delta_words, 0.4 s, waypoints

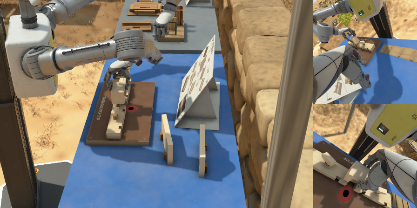R -180 1005 1704, 0 100 0, -100 0 7, 50, tips 13 17 134, 25 84 135, 7 84 136, -11 47 60. L 12 950 2093, 0 100 0, 55 0 84, 19, tips 16 -25 122, 17 -76 124, 7 -47 80, -11 -44 71. Camera 1923, -1 54 84, 100 1 0

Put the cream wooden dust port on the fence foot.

R right 1 down 5 near 1 ccw 1 close 15t502523495i499487498m500487497r500500500 L right 0 tipaway 0t500500500i500500500m500500500r500500500
